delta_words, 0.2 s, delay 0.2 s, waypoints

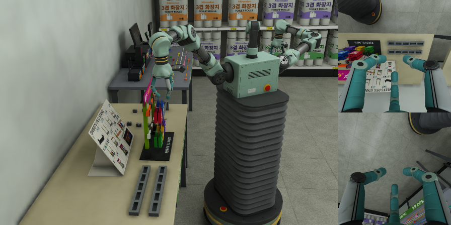R 773 737 2409, -6 100 2, -99 -6 9, 44, tips 0 -30 147, 26 15 147, -26 15 146. L -39 584 1395, 6 100 -1, 42 -3 -91, 44, tips 0 30 146, 26 -15 146, -26 -15 147. Base. Camera 1052, -1 44 90, 100 3 0

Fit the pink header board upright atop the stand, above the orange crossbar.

done
